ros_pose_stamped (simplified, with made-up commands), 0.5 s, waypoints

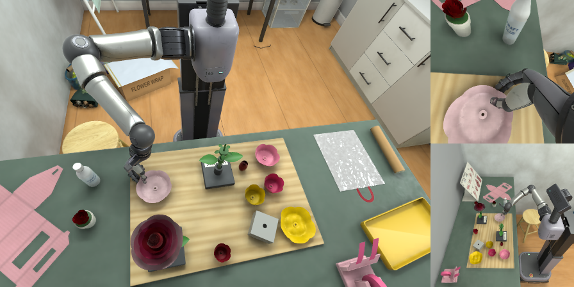R 469 -312 974, 54 22 -81, -46 -73 -50, 18, tips 13 24 105, 20 54 105, 5 55 105, -8 34 56. Base. Camera 761 -179 1713, -47 18 -86, 18 98 10
pose: {position: {x: 0.4695, y: -0.3124, z: 0.9742}, orientation: {x: -0.901, y: 0.307, z: -0.231, w: 0.201}}
gripper: {position: 0.0179}
thumb: {thumb_x: 0.0126, thumb_y: 0.0240, thumb_z: 0.1046}
index: {index_x: 0.0198, index_y: 0.0543, index_z: 0.1051}
middle: {middle_x: 0.0054, middle_y: 0.0547, middle_z: 0.1050}
ring: {ring_x: -0.0084, ring_y: 0.0338, ring_z: 0.0555}
base: {forward: 0.0000, left: 0.0000, turn_left: 0.000}

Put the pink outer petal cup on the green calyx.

pose: {position: {x: 0.4695, y: -0.3124, z: 0.9743}, orientation: {x: -0.901, y: 0.307, z: -0.231, w: 0.201}}
gripper: {position: 0.0000}
thumb: {thumb_x: 0.0126, thumb_y: 0.0343, thumb_z: 0.1047}
index: {index_x: 0.0199, index_y: 0.0459, index_z: 0.1051}
middle: {middle_x: 0.0054, middle_y: 0.0450, middle_z: 0.1051}
ring: {ring_x: -0.0084, ring_y: 0.0338, ring_z: 0.0562}
